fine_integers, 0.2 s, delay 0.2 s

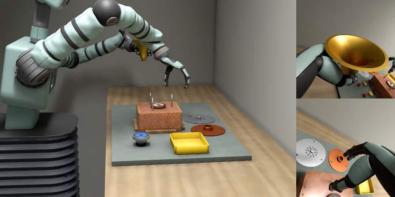R 592 -94 1014, 1 0 -100, 86 -50 1, 68, tips 12 0 105, 20 80 106, 6 80 105. L 498 304 1078, 0 -95 -31, -100 0 0, 28, tips 13 -19 104, 20 -58 105, 5 -59 105. Base. Camera 349 -1661 1363, 8 97 -25, 100 -9 -1
59186,-9373,101417,27170,15636,199,6763,1236,-47,10455,2033,7962,10553,578,7990,10546,49799,30362,107843,14346,-14380,10489,2769,1330,-1867,10437,2024,-5843,10516,529,-5949,10485,0,0,0

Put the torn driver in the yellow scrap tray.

52395,-11824,101300,27218,15616,6,6749,1241,-57,10454,2029,7982,10550,574,8010,10546,49796,30352,107867,14375,-14388,10471,1295,1455,-3131,10149,1972,-5330,10409,569,-5232,10222,-1,1,0
